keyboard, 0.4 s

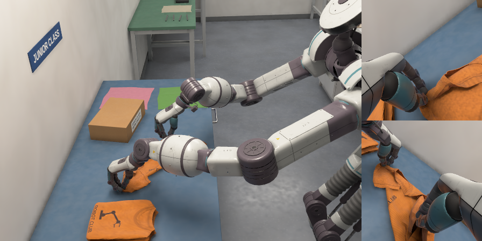R -100 970 1501, -4 100 -1, -100 -4 -6, 0, tips 19 49 154, 27 63 155, 6 63 153. L -286 1061 1283, -8 100 1, 98 8 -16, 0, tips 23 -52 153, 31 -70 154, 6 -61 154. Base. Camera 1892, -2 51 86, 100 4 0

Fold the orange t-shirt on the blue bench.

R> d20 r24 s30 q3 j2
